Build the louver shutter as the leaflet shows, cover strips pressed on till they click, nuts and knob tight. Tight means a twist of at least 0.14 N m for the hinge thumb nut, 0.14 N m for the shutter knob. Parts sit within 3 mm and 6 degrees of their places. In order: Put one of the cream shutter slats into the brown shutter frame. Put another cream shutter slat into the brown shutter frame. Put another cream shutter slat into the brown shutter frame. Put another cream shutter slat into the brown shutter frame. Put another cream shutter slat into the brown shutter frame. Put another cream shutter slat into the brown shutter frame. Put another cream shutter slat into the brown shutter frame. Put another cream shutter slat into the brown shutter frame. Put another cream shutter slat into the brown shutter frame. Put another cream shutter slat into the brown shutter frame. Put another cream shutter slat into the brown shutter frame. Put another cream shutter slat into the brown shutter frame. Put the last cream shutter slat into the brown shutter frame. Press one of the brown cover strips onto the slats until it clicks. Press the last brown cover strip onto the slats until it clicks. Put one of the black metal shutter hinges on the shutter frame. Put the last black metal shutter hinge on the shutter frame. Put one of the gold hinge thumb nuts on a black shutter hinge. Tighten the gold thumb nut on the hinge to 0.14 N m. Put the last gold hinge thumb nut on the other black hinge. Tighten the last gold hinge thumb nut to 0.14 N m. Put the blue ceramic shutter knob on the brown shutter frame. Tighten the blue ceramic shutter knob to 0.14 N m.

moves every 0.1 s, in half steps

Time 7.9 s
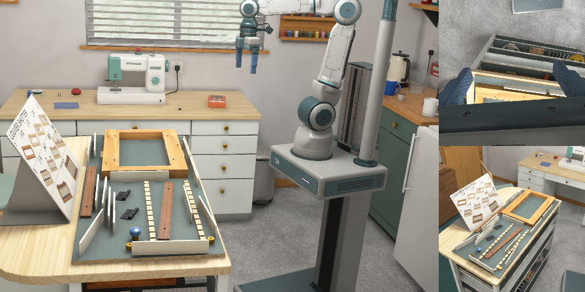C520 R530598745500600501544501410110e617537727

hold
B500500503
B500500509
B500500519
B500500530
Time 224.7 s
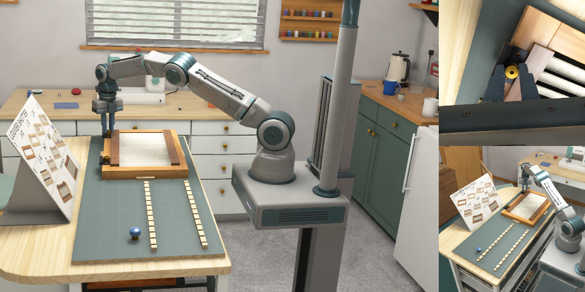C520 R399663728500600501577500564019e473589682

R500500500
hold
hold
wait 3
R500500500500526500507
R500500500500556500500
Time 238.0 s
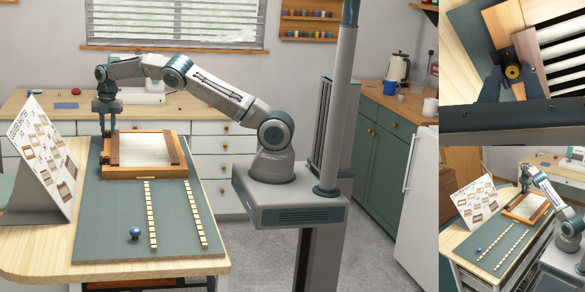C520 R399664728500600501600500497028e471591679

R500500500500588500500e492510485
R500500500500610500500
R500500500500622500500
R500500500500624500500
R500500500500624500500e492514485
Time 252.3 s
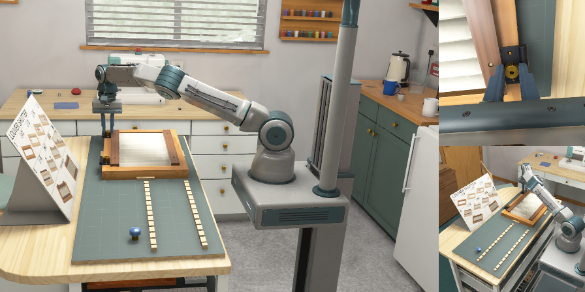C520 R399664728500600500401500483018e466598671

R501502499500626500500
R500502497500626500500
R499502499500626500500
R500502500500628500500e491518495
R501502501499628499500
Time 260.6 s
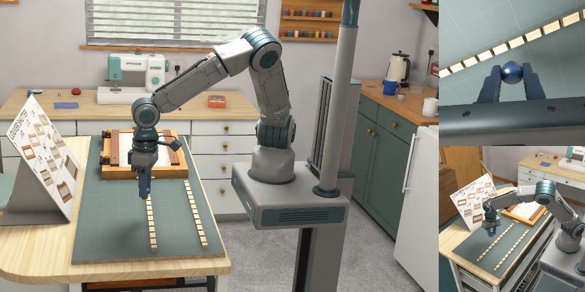C520 R459656579500600499494499400028e532555601

R510498630500438500500e494452577
R510498630500436500500
R510500630501436501500
R509498628503436500500
R509498628501438499500
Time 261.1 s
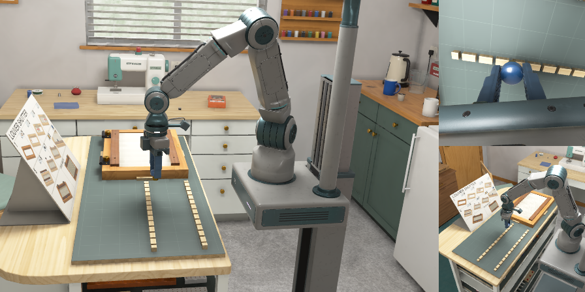C520 R461655612500600500548500412028e530544622

R509498628501438499500
R510500630500436500500
R510500630500436500500e501484561
R510498630500438500500e500488552
R509498628501438501500
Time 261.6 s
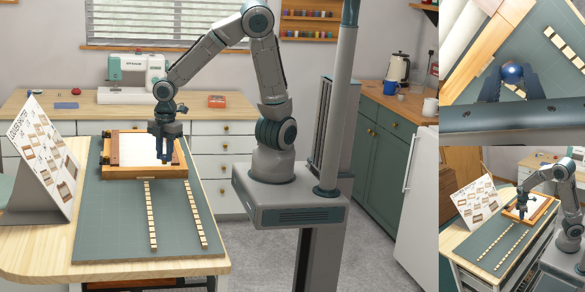C520 R464655645500600499587500451028e530539639

R509498628501436501500
R509500628501436499500
R509500628501436499500
R509500628500436500500
R510498630501436501500
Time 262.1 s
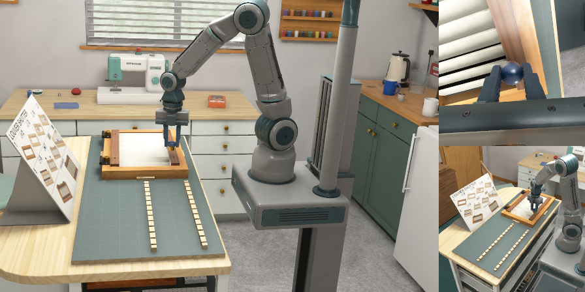C520 R467655679500600500600500505028e527538651

R510498630501436501500
R509498628500436500500e466512534
R508506609500446500500e460514531
R506518576501462501500
R504522542501478501500
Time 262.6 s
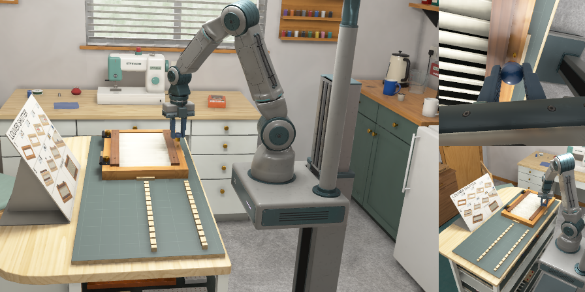C520 R469657706500600500588500548028e519541660

hold
R499502504
hold
hold
R500502500
R500506500
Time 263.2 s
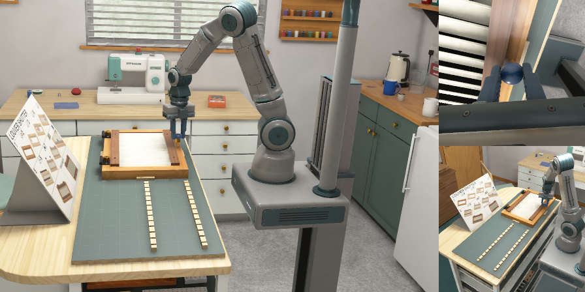C520 R469658707500600500587500550028e517542661

R500510500
R500512500e496502510
R500512500e498502511
R500510500e496504507
R500512500e493504504
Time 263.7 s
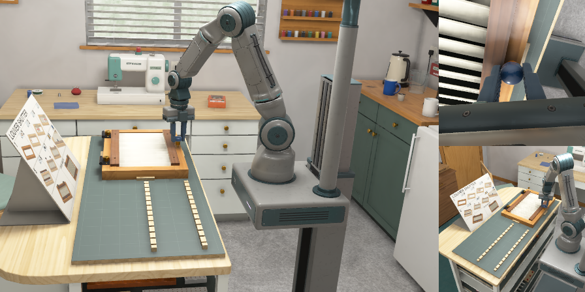C520 R469661707500600500587500550028e516543662

R500512500e495504506
R500512500e495502506
R500510500e495502506
R500500500e499500499
Re500502497
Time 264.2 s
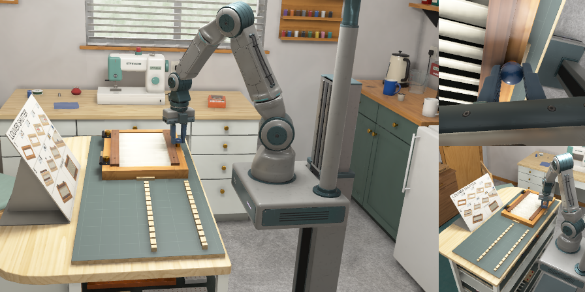C520 R469663707500600500587500550028e515543663

hold
hold
hold
hold
R500500500500526500508
R500502500501556499500
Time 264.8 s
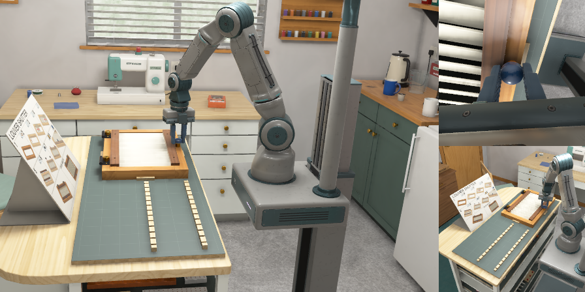C520 R469663707500600500592500539029e515543663

R500502500501588499500
R500502500500610500500
R500502500500622500500e478510468
R500502500500624500500
R500502500501624499500
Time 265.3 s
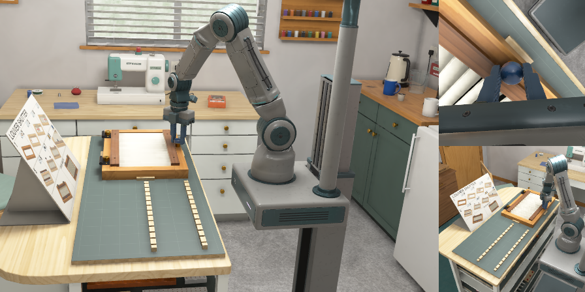C520 R469663707500600500583500444029e511545657

R499502499500626500500e472516463
R499502499500626500500
R499502499500624500500
R499502499500624500500e466528455
R499502499500624500500
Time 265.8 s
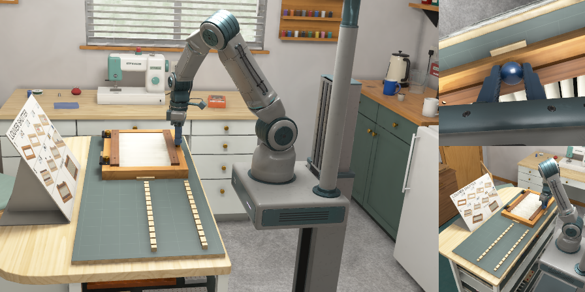C520 R469663707500600500487500401029e504550647

R499502499500624500500
R499502499500624500500e459540451
R499502499500624500500
R499502499500624500500
R499502499500624500500e457552455
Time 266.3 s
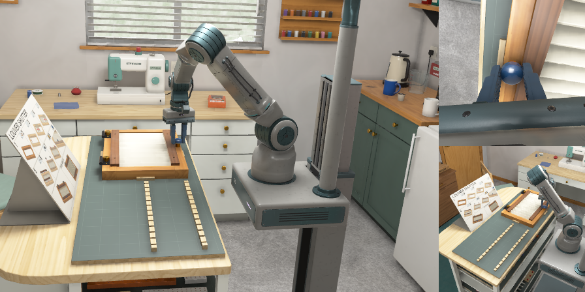C520 R469663706500600500406500466029e494559635

R499502499500624500500
R499502499501624499500
R499502499500624500500e462558465
R499502499500624500500
R499502499500624500500e465560473
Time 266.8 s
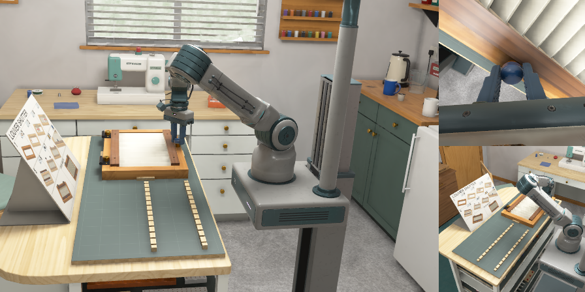C520 R469663706500600500420500560029e484573626

R499502499500624500500
R499502499500626500500e471558478
R499502499500626500500
R499502499500624500500e475556485
R499502499500624500500
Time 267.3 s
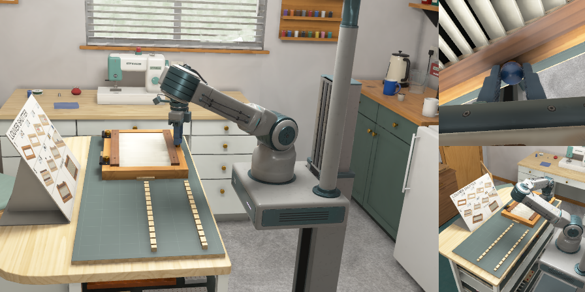C520 R469663706501600500518500598029e477587621

R499502499500624500500e477554489
R499502499500624500500
R499502499500620500500e481550494
R499502499500604500500
R499502499500578500500
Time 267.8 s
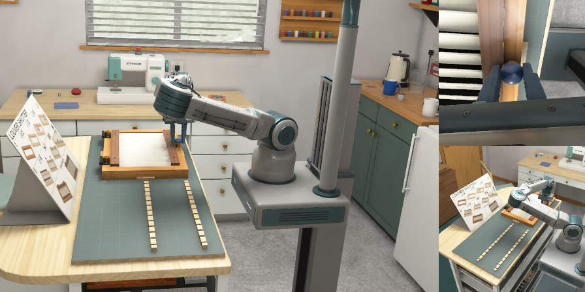C520 R470664706501600500596500527029e472599619

R499502499500544500500
hold
hold
hold
R500500500500500500500
hold
hold
hold
R500500500500500500500
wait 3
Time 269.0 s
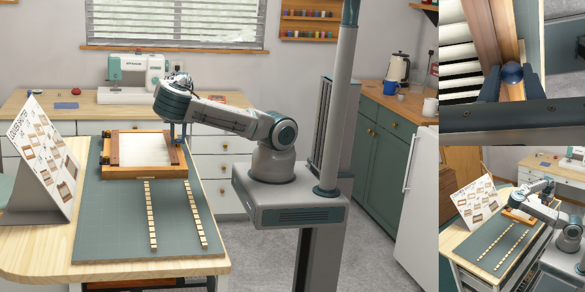C520 R470664706501600500599499514029e472601619

R499500499500474500510
R499502499500444500509
R499502499499414499500e510470504
R500500500499394499500
R500500500500384500500e516458507
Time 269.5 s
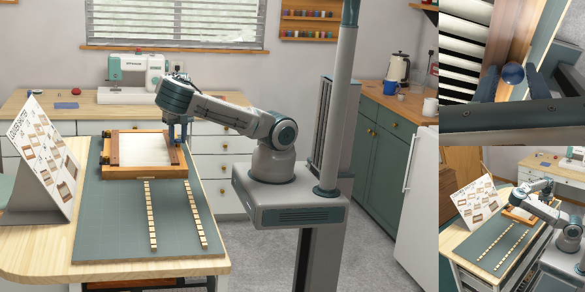C520 R469664706501600500583499555038e474595620

R500498500499382501500
R501500499500382500500e519454509
R500498500500382500500
R500500500500382500500e522454512
R500498500499382501500
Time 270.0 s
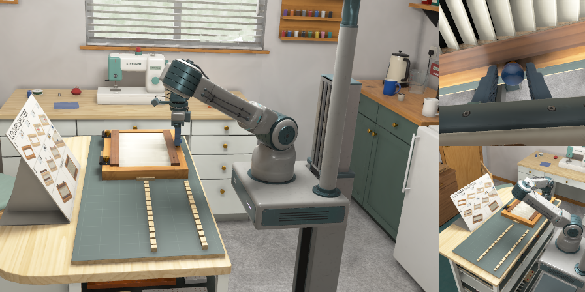C520 R469664706501600500483500599038e479582622

R501500501500382500500e526452519
R501500501500382500500
R500500500500382500500e528450523
R500498500500382500500
R500498500500382500500e532450530
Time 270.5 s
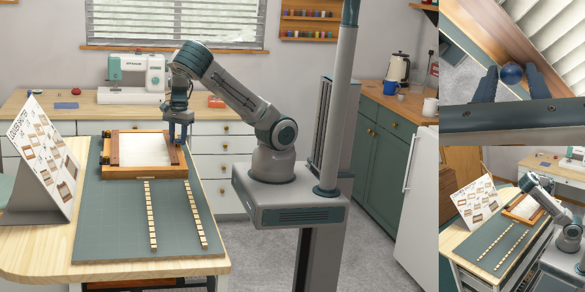C520 R469664706500600500410500544038e486569628

R500500500500382500500
R500500500500382500500e534454537
R500500500500382500500
R500498500500382500500e535458541
R501498501500382500500
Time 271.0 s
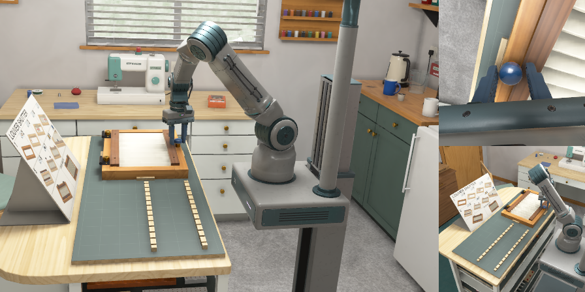C520 R469663706500600500423500436038e496557638

R501500501500382500500
R500500500500382500500e534470543
R500500500500382500500
R500500500500386500500
R500498500500404500500e522482532
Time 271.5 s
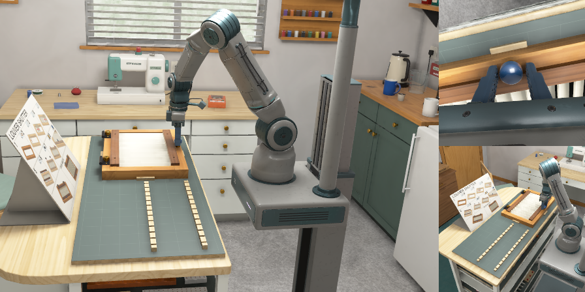C520 R469663706500600500517500401038e505549649

R500498500500426500500
R499500499500458500500
R500500500
hold
hold
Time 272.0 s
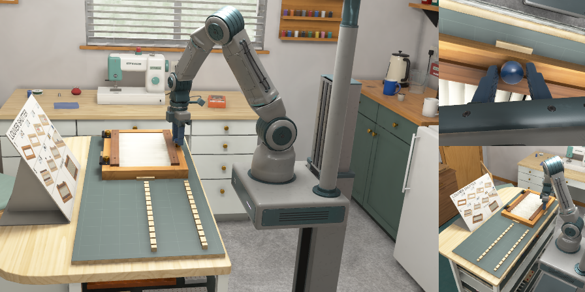C520 R469663707500600500550500413038e507547652

R501500499500526500488
R500500500500554500500
R500500500500586500500e475518468
R500500500500606500500
R500500500501616499500
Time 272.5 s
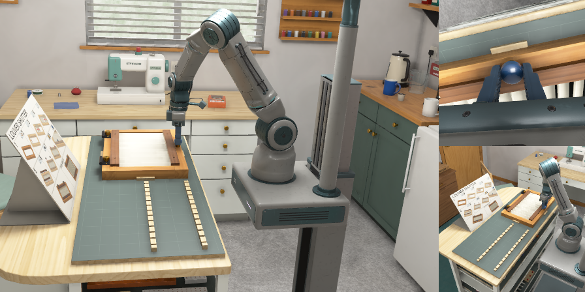C520 R469663707500600500497500400029e503550647

R501500499500618500500e464534456
R501500499500618500500
R500500497500618500500
R500502497499618499500e462544456
R500500497499618499500
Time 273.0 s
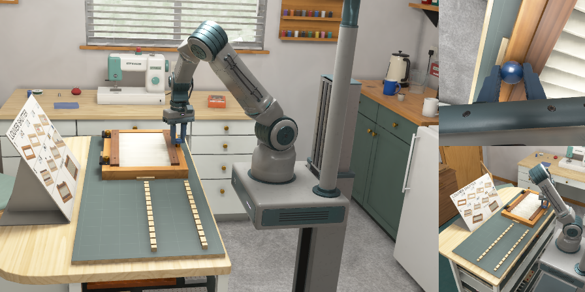C520 R469663707500600500412500453029e494559636

R500502497501618499500e460552458
R499502499500618500500
R499502499500618500500e462554465
R499502499500618500500
R499502499500618500500e468558470
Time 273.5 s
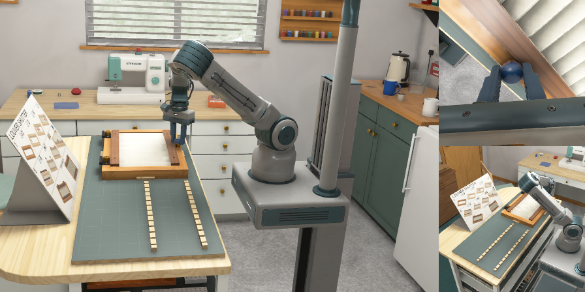C520 R469663707500600500415500553029e485572627

R499502499500618500500
R499502499500618500500e471554478
R499502499500618500500
R499502499500618500500e474552484
R499502499500618500500
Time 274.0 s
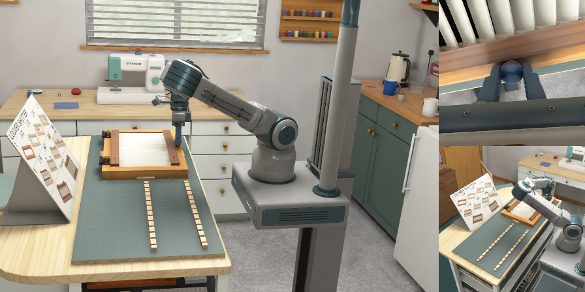C520 R470663706500600500503500600029e478585621

R499502499500618500500e478552488
R499502499500618500500
R499502499500618500500e481550494
R499502499500614500500
R499502499500598500500e487538496
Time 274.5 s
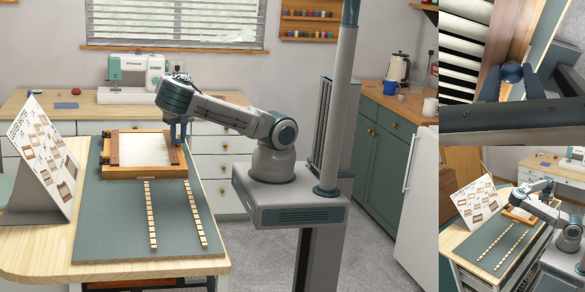C520 R470664706501600500588499548029e473597619

R499502499500574500500
R499502499500542500500
hold
hold
hold
R500500500500500500500
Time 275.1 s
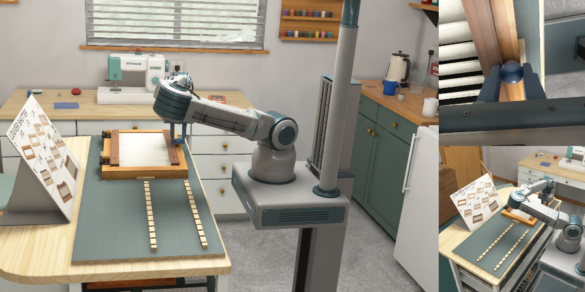C520 R470664706501600500599499515029e472601619

hold
hold
hold
R500500500500500500500
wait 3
R499500499497472500509
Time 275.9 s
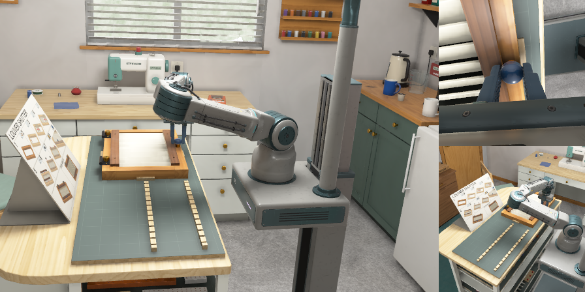C520 R470664706501600500599499515029e472601619

R499502499497442500500
R500502500500412500500e511468502
R501500501500394500500
R501500499500384500500e516458507
R500500500500382500500
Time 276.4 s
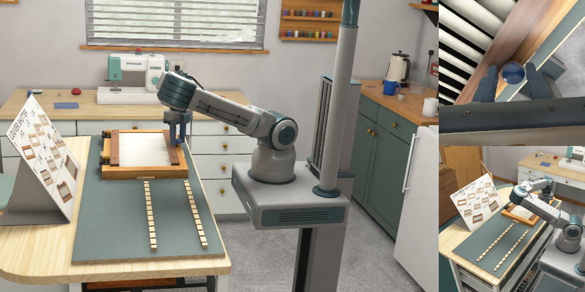C520 R469664706500600500562500578038e475592620

R501500501500382500500e519456509
R500498500500382500500
R501500501500382500500e522452515
R500500500500382500500
R500500500500382500500e525450520
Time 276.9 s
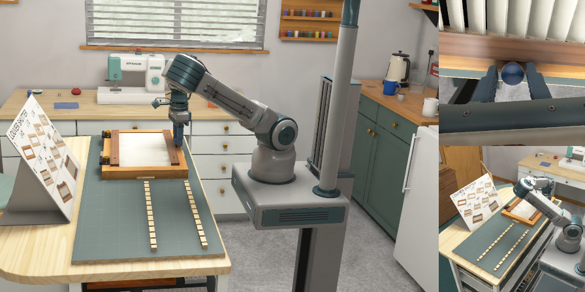C520 R469664706500600500453500588038e480580623

R500500500500382500500
R501500501500382500500e528450526
R501498501500382500500
R500498500500382500500
R500500500500382500500e534452534
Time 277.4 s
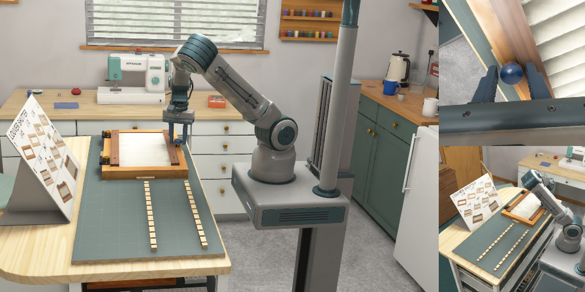C520 R469664706500600500400500504038e489566630

R500500500500382500500
R500500500500382500500
R500498500500382500500e534458540
R501500501500382500500
R500500500500382500500
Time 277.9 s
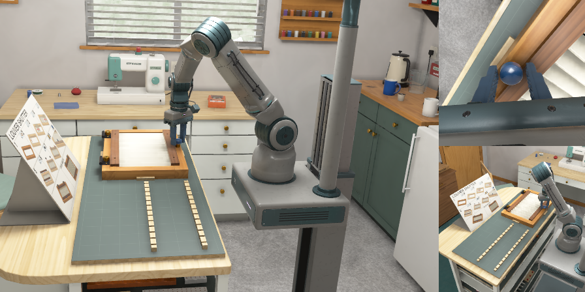C520 R469664706500600500447500415038e498555640

R500500500500384500500e534470543
R500498500500384500500
R499500499500386500500
R500500500500402500500
R501500501500426500500e513490521
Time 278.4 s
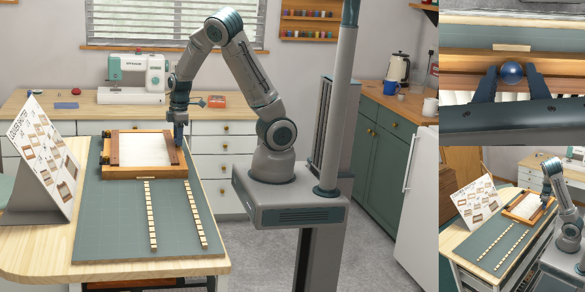C520 R469663707500600500539500408038e506548651

R500500500500460500500
R500500500500486500500
hold
hold
R500500500500526500488
